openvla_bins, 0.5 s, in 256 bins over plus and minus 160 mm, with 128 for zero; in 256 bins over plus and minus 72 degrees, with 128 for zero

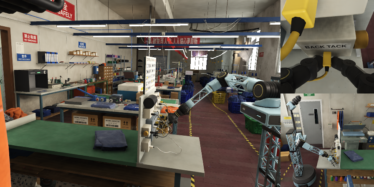R 202 317 1925, -76 64 15, 22 3 97, 8, tips 0 -16 175, 30 99 175, 0 14 178, -30 97 176. Base. Camera 702, 3 -99 -15

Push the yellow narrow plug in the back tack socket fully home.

132 128 127 128 128 128 0 128 117 133 128 136 123 128 143 137 128 138 122 128 128 128
